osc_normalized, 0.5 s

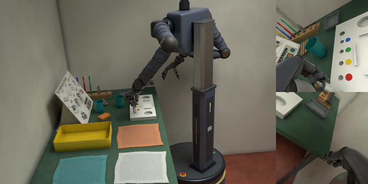R 249 -60 84, 0 0 -100, 71 70 0, 96, tips 15 -12 123, 21 106 124, 4 106 125, -13 107 122, -28 104 102. L 94 467 87, 9 0 -100, -98 17 -9, 10, tips 20 -32 124, 25 -60 127, 5 -53 124, -10 -43 56, -22 -42 51. Base. Camera -1300 1572 906, 71 -59 -38, -66 -75 -7

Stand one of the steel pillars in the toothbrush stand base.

[0.000, 0.000, -0.060, 0.000, 0.000, 0.000, -1.00, 0.000, 0.000, 0.000, 0.000, 0.000, 0.000, 0.000, 0.000, 0.000, 0.000, 0.000, 0.000, 0.000, 0.000, 0.000, -0.001, 0.001, -0.059, 0.000, 0.000, 0.000, 1.00, -0.020, 0.007, 0.008, 0.000, 0.000, 0.000, -0.001, -0.007, 0.006, 0.000, 0.000, 0.000, 0.000, 0.000, 0.000, 0.000, 0.000, 0.000]
